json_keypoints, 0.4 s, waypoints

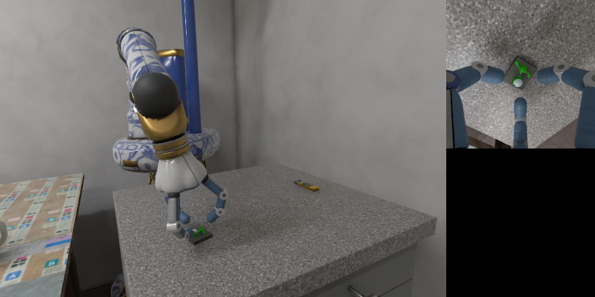R 514 417 24, -14 15 -98, 46 89 7, 45, tips 0 -30 133, 26 15 133, -26 15 133. Camera 919 624 264, -92 -33 -20, -33 94 -4
{"arm": {"points": [531.3, 398.6, 141.6, 499.4, 388.1, 21.9, 529.0, 445.5, 26.5], "thumb": [0.0, -30.5, 132.9], "index": [26.4, 15.1, 132.6], "middle": [-26.3, 14.9, 133.0]}}

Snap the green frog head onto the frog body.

{"arm": {"points": [523.0, 417.1, 143.0, 522.0, 391.2, 21.5, 510.7, 454.6, 25.1], "thumb": [0.0, -29.6, 132.8], "index": [26.1, 15.2, 132.5], "middle": [-26.0, 14.9, 133.0]}}
